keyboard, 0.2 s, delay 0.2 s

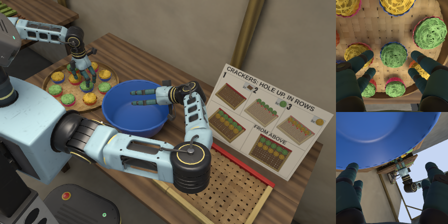R -32 713 702, -69 55 47, -71 -37 -60, 112, tips 19 -66 131, 19 66 131, -19 66 131, -19 -66 131. L -333 834 913, 0 100 0, 78 0 -62, 64, tips 19 40 131, 19 -40 132, -19 -40 132, -19 40 132. Base. Camera 908, 5 75 66, 100 -6 0

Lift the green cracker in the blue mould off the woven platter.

R> a37 r15 w2 i9 q4 j3
